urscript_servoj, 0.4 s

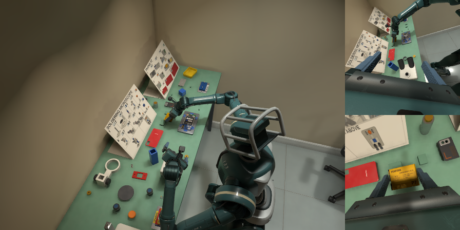R joints 61 66 -66 92 -118 59 32, 574 -410 71, 54 -3 -84, -6 -100 0, 75. L joints 66 36 -22 124 -80 86 -34, 366 62 372, 17 -84 -52, -85 15 -51, 110. Torso joints 330. Base. Camera 131 756 1451, 23 -63 -74, -95 -31 -3
servoj([1.0662, 1.1545, -1.1529, 1.6010, -2.0583, 1.0228, 0.5540]) # right
rq_move(81) # right
servoj([1.1444, 0.6248, -0.3912, 2.1640, -1.3921, 1.4941, -0.6006]) # left
rq_move(0) # left
set_torso([0.330])
set_base([0.000, 0.000, 0.0000])

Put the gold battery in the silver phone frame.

servoj([0.9356, 1.4746, -1.1497, 1.8858, -1.9927, 0.8781, 0.5619]) # right
rq_move(95) # right
set_base([0.000, 0.000, 0.0001])
